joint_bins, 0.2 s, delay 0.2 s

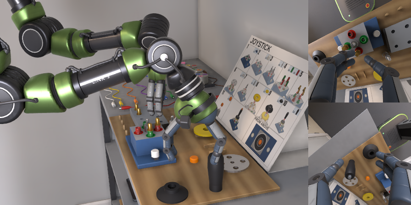R joints 12 4 103 -11 -72 -162, 523 -330 141, -6 3 -100, -87 49 7, 76, tips 0 -47 146, 12 46 147, -12 46 147. L joints -34 21 79 -33 -104 -92, 517 -30 134, -11 -9 -99, 46 88 -13, 21, tips 0 19 146, 12 -19 147, -12 -18 146. Torso joints 776. Base. Camera 272 -1111 601, 20 91 -37, 97 -23 -6

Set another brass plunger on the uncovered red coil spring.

128 128 128 128 128 128 156 128 128 128 128 128 128 128 128 128 142 110 149 130 144 108 43 128 128 128 128 128 128 128 128 128 128 128 128 128
